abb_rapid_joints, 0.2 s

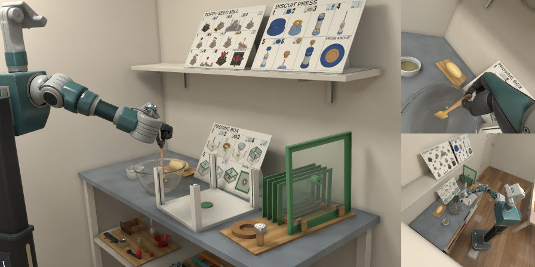R joints 25 62 -34 107 36 -57 44, 558 -310 219, 11 1 -99, 99 -9 11, 0, tips 16 38 124, 17 54 125, 7 45 63, -10 43 56, -22 41 51. Torso joints 907. Base. Camera -1129 -1195 710, 90 37 -23, 36 -93 -5
MoveAbsJ [24.9,62.4,-34.1,107.3,36.4,-56.9,44.2], vmax, fine, tool0;
g_MoveTo 0.0;
Set_thumb [16.0,38.5,123.7];
Set_index [16.8,54.2,125.1];
Set_middle [6.5,45.0,62.8];
Set_ring [-10.0,43.1,55.8];
Set_little [-21.6,41.4,51.3];
Set_torso [906.5];
Set_base [0.0,0.0,0.0];

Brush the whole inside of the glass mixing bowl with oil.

MoveAbsJ [32.4,58.3,-36.9,99.7,45.1,-65.8,36.8], vmax, fine, tool0;
g_MoveTo 0.4;
Set_thumb [18.0,50.1,119.6];
Set_index [18.3,44.0,121.1];
Set_middle [6.5,44.4,63.1];
Set_ring [-10.3,42.6,56.0];
Set_little [-20.9,40.5,52.0];
Set_base [0.1,0.0,0.0];
